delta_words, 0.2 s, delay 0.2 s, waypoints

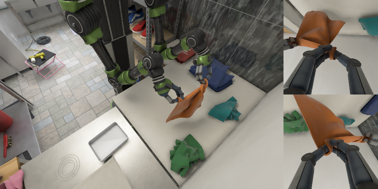R 181 578 373, 76 63 -17, 42 -27 87, 0, tips 0 -7 146, 12 5 146, -12 5 148. L 334 577 486, -4 63 -77, 95 27 17, 0, tips 0 8 145, 12 -4 147, -12 -5 147. Base. Camera 1710, -2 82 57, 100 2 0

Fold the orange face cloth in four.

R left 19 down 30 away 12 tipaway 3 tipleft 3t500526484i500481489m500477488 L left 19 down 29 away 12 tipaway 3 tipleft 2t500474485i500521489m500522488 B500500500
